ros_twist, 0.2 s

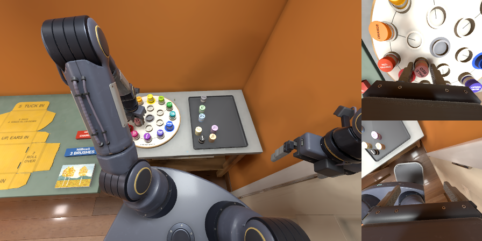R 261 -228 314, 0 0 -100, 0 -100 0, 110. L 339 395 47, 0 0 -100, 11 -99 0, 44. Base. Head 22 58. Camera 35 26 730, 49 20 -85, 38 -93 0

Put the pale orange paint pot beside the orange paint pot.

right_twist: {linear: {x: 0.000, y: 0.000, z: 0.000}, angular: {x: 0.00, y: 0.00, z: 0.00}}
right_gripper: {position: 0.110}
left_twist: {linear: {x: 0.002, y: 0.000, z: 0.035}, angular: {x: 0.00, y: 0.00, z: 0.00}}
left_gripper: {position: 0.044}
cmd_vel: {linear: {x: 0.000, y: 0.000}, angular: {z: 0.00}}
head: {pan: 0.00, tilt: 0.00}
